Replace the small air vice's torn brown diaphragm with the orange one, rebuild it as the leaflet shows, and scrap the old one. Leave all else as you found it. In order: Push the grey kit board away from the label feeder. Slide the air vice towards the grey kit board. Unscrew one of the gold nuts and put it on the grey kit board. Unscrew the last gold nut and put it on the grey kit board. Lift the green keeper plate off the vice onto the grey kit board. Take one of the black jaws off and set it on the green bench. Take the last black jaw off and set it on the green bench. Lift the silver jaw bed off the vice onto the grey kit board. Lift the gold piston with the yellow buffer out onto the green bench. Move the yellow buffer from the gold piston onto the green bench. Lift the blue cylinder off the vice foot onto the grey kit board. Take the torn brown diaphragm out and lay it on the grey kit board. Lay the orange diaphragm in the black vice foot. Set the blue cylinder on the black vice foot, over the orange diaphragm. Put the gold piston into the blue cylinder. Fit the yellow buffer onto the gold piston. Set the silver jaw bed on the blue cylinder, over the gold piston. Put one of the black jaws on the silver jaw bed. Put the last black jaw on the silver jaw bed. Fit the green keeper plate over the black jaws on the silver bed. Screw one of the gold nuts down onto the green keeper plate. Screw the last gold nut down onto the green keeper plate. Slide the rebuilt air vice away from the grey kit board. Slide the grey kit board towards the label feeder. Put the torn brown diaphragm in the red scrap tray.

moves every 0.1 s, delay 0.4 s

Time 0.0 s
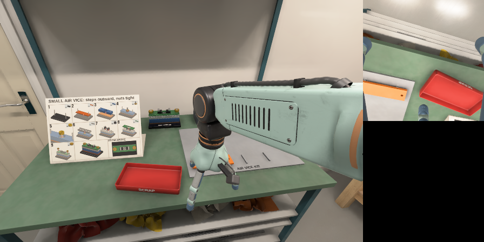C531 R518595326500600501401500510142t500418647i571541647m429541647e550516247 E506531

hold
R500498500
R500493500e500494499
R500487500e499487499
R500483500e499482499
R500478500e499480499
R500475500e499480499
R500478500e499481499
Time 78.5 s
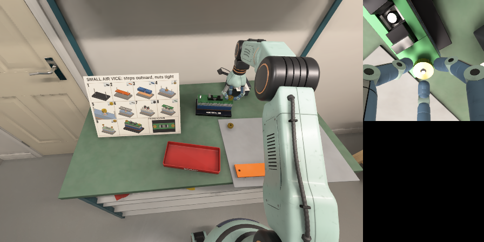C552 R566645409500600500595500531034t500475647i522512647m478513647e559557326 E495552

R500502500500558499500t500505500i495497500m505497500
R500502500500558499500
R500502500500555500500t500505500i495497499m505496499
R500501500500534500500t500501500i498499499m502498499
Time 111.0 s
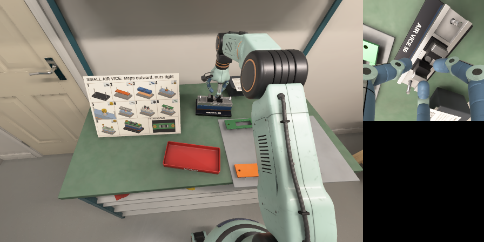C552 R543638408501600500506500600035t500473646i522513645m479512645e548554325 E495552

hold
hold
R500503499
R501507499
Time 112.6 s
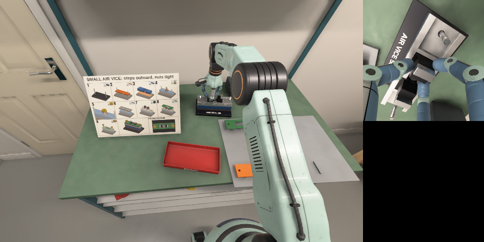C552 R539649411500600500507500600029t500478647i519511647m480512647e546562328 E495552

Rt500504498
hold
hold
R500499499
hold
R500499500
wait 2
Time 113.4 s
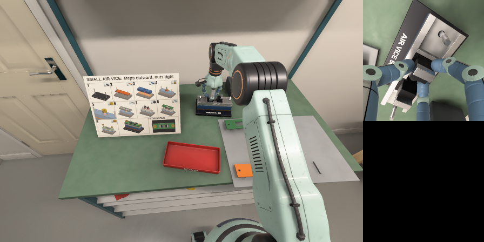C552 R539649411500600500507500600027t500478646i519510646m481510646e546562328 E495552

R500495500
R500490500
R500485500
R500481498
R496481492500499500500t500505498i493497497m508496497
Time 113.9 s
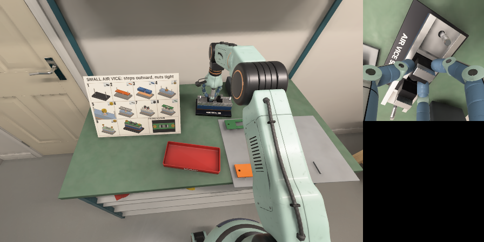C552 R539649411500600500507500600027t500478646i519510646m481510646e546562328 E495552

R492484485500498500500t500506498i491497496m509496496
R486495474500496500500t500507498i490496496m510495496
R481507465500495500500
R479517462499494500500
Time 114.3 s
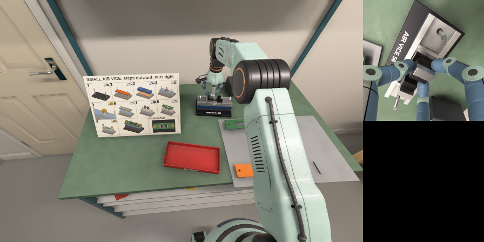C552 R539643411500600500507500600027t500478646i519510646m481510646e546559327 E495552

R480522463499494500500
R482527466500495500500
R484530469500496500500
R488533476499497500500
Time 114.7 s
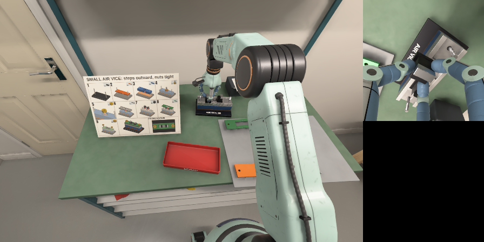C552 R533641400500600501502499600027t500479646i518510646m481510646e543547320 E495552

R492533485499497500500
R496526493
R499516498t500504498i493496497m508497497
R500507499t500501499i498499499m503499499
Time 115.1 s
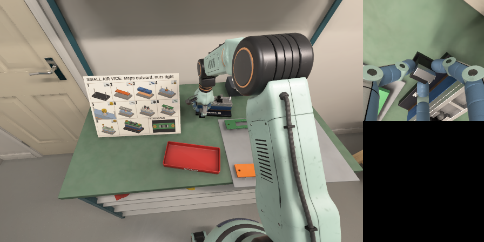C552 R525653385500600501494499600027t500479646i518510646m481510646e539541315 E495552

R500502499t500499500i501501500m499500500
R500500500t500497500i502502500m497502500
Rt500495500i504503500m496502500
Rt500495500i505503500m496503500
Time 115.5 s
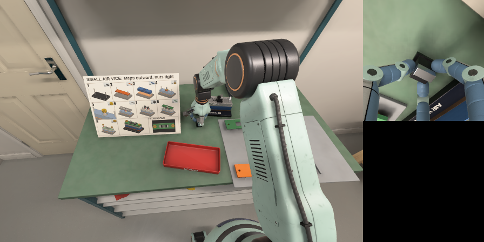C552 R523665381500600500491500600027t500479646i518510646m481510646e537545318 E495552

Ri504502500
R500499500t500498500
R500492500
R500482500
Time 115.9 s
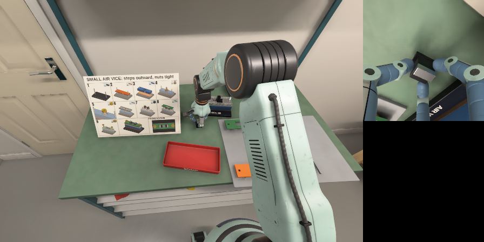C552 R523666381500600500491500600033t500476646i521512646m478512646e537546318 E495552

R501470500
R503461502
R509458509500502500500
R516460517500503500500
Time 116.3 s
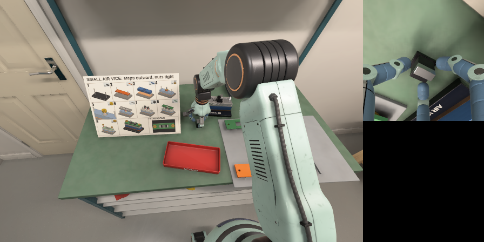C552 R523664381500600500491500600040t500472646i525514646m475514646e537545318 E495552

R524468525500504500500
R529478530500505500500
R533488533500505500500
R534495534500505500500
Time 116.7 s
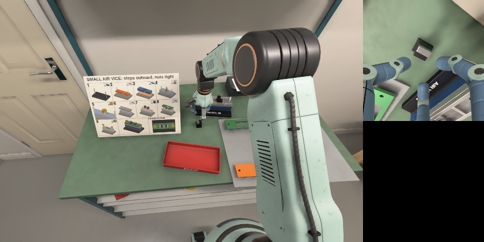C552 R525648383500600500492500600041t500472646i525514646m475514646e539538313 E495552

R533500534500505500500
R531503531500505499500
R524504524500504499500
R516504516501502500500
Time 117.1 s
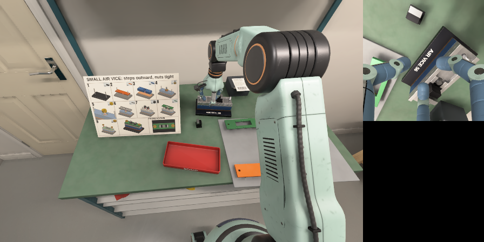C552 R537638395500600500499500600041t500472646i525514646m475514646e545541316 E495552

R508503508501501500500
hold
R500500500
hold
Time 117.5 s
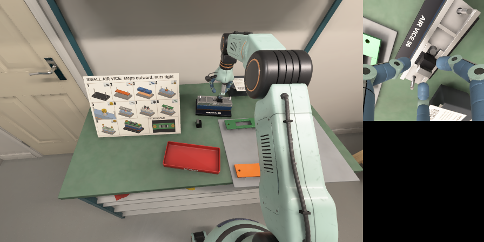C552 R550638408500600499506501600041t500472646i525514646m475514646e551554325 E495552

hold
R500503500
R500507501
R500514500
R500519500
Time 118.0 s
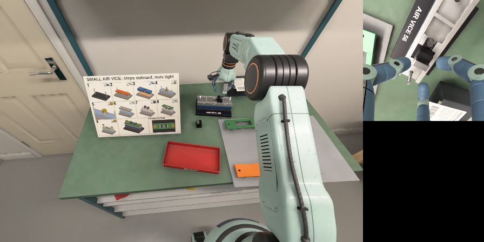C552 R552639410500600500507500600041t500472646i525514646m475514646e552556326 E495552

R500518500
R499514500t500503500i496498500m504498500
R499508500
R500503500t500503500m504498500
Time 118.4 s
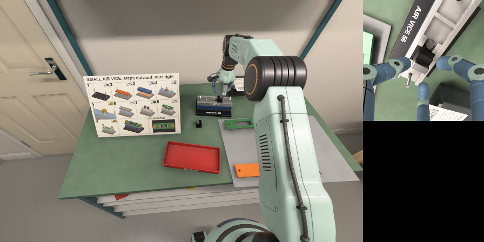C552 R552642410500600500507500600041t500472646i525514646m475514646e552558327 E495552

Rt500503500i496498500m504498500
Rt500503500m504498500
R500500500t500503500i496498500
Rt500503501i501501500m501500500
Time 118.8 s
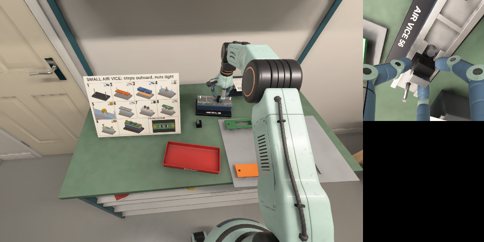C552 R552648410500600500507500600036t500474646i522513646m478513647e552560328 E495552

Rt500501500i497498499m504498499
Rt500504498i492496496m508495496
Rt500505497i489494495m511494495
Rt500504498i492496497m508496496
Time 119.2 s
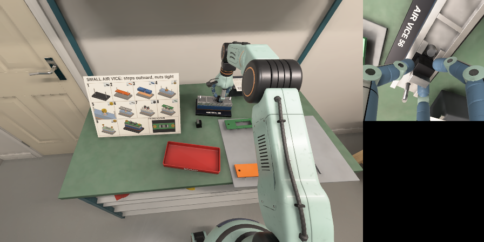C552 R552649411500600500507500600029t500478646i520512647m481511647e552560328 E495552

R500497500
R500494500
R500488500i492496497m508497497
R500482500t500504498
R505476499t500505498i490496496m510496496
R513471498500499500500t500506497i489496495m511495495
R525473496500497500500
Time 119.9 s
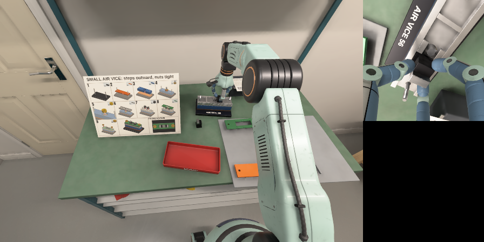C552 R552648410500600500507500600027t500478646i520510646m482510646e552560328 E495552

R537484494500495500500
R544496493500494500500t500506498
R545507493499494500500
R540517493500495500500
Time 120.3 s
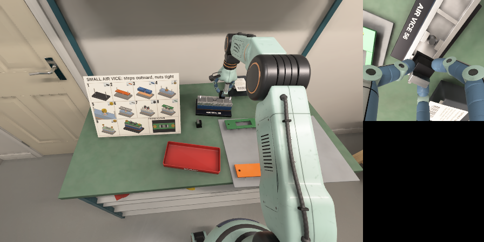C552 R555638410500600500506500600027t500479646i519510646m482510646e554555325 E495552

R536527494500496500500
R530534494500497500500
R523539496500497500500
R515540497
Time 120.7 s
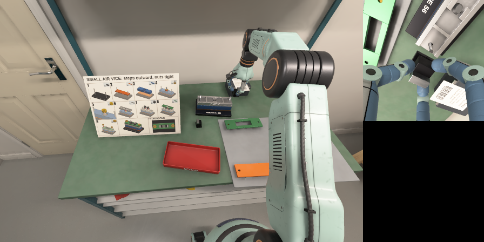C552 R573635407500600500498500600026t500479645i519510646m482510646e562553324 E495552

R509540498500499499500
R504532499
R501521499
R500512500t500503499i495498498m506498498
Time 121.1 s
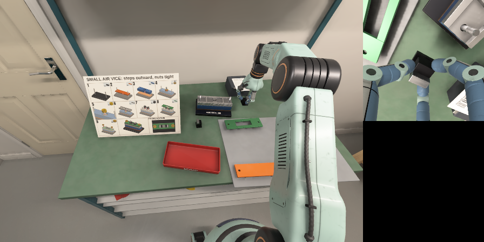C552 R586650405499600500492500600026t500479646i519510646m482510646e569558325 E495552

R500505500t500501500i499500500m501500500
Rt500498500i502501500m498501500
Rt500496500i503502500m496502500
R500501500t500495500i503502500
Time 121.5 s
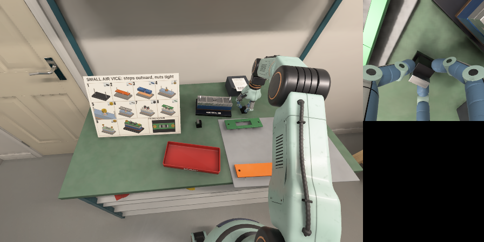C552 R589664404500600500491500600026t500479646i519510646m482510646e571565328 E495552

Rt500497500
Rt500498500i502501500m497502500
R499495500i501501500
R499486500t500498500i501501500m498502500
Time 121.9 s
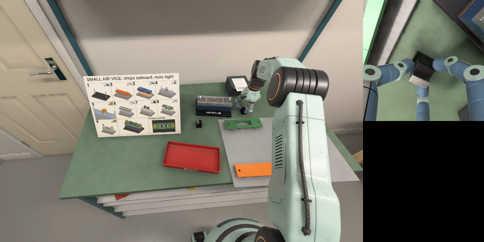C552 R589665405500600500491500600031t500477646i521511646m480511646e571566328 E495552

R499473500
R497460501t500499501
R491453503500501500500t500488501i511507500m489507500
R483454504500502500500t500476500i521513500m479512500
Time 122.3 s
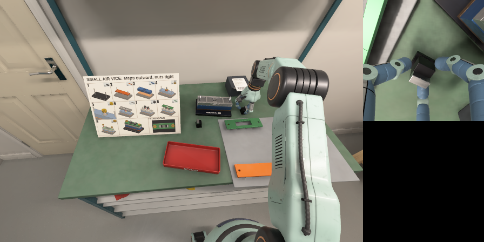C552 R589665405500600500492500600038t500473646i524513646m476513646e571566328 E495552

R473460506500503500500t500475500i523513500m478513500
R462470509499504500500
R455482511499505500500t500493500
R452494511500505500500
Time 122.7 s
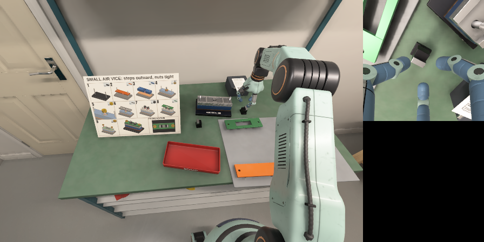C552 R587649405500600500492500600045t500469647i526515646m473515647e569558325 E495552

R450501511500505500500i501501500
R452507511500505500500
R459510510500504501500
R470510507500503501500
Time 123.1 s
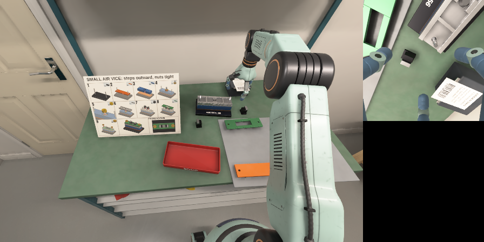C552 R571635408501600500498500600094t500445647i548527647m452527647e561554324 E495552

R483507504
R493503502
hold
hold
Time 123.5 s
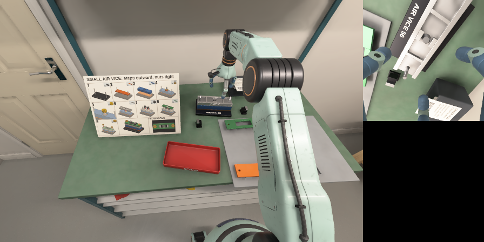C552 R551637413501600500505500600096t500444647i549528647m452528647e552560328 E495552

R501505500
R500512500
R500521500
R500526499
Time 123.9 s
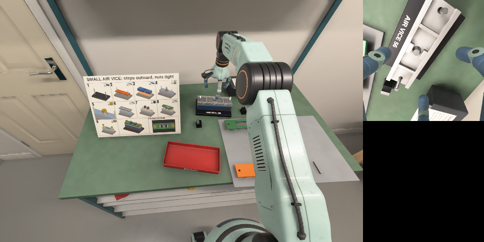C552 R546639414500600500507500600096t500444647i549528647m452528647e549563329 E495552

R501526499500501500500
R500522500t500506500i495497500m505497500
R500515500t500512500i490494500m510494500
R500508500i490494500m510494500
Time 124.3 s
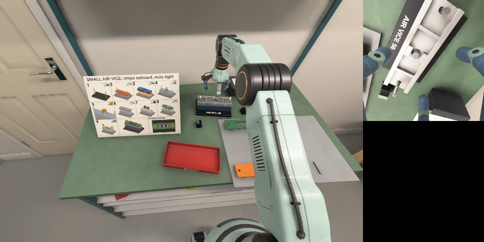C552 R546644414500600500507500600096t500444647i549528647m452528647e549564329 E495552

R500503500500499500500t500511500i490494500m510494500
Rt500497500i490494500m510494500
Ri490494500m507496500
Rt500502500i500499500m500499500
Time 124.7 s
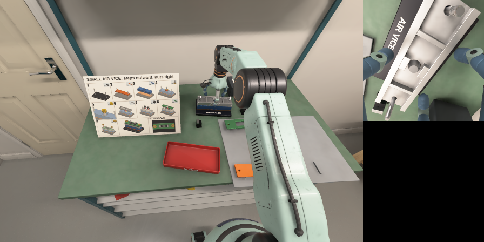C552 R546654414500600500508500600086t500450647i545526647m456525647e549568331 E495552

Rt500512499i498498499m503497499
Rt500517497i493494497m509493497
Rt500518496i488490495m513490495
Ri489489496m512489496
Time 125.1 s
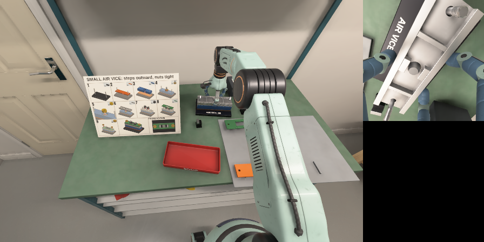C552 R546654414500600500507500600070t500450647i534520647m466520647e549568331 E495552

R500498501t500515498i491489497m509489497
R500493500t500515497i494489497m506489497
R500486500m505489497
R500477500i495488497m504488497
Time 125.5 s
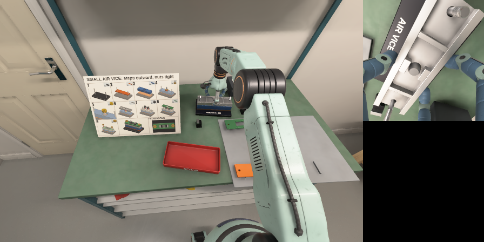C552 R546655414500600500507500600064t500453647i531521646m470520646e549568331 E495552

R500472500500501500500
R500467500i496488498
R502465499500500500500
R511468495500499500500i497489498m503489498
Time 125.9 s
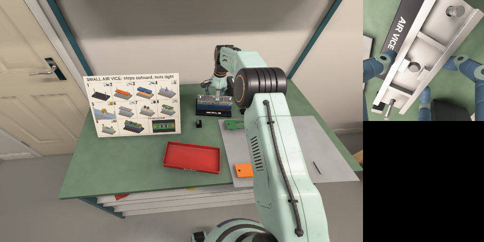C552 R546652414500600500507500600062t500452647i529519645m472519645e549567330 E495552

R523473489
R536481484500498500500
R545490480500497500500i498488498m502488498
R548497478499498500500
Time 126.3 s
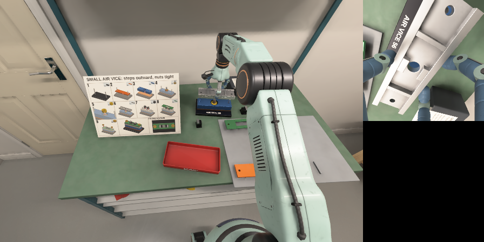C552 R546638414500600500507500600062t500451646i529518645m472518645e550562328 E495552

R549501477499498500500
R549505477499497500500
R549508478
R547510479500498500500
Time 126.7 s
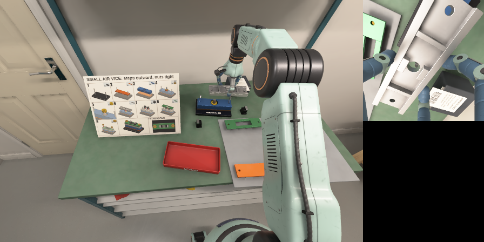C552 R561631408500600501504499600062t500451646i529518645m471518646e556550322 E495552

R547511479500497500500
R547512478
R547514479499498499500
R546516479499497499500
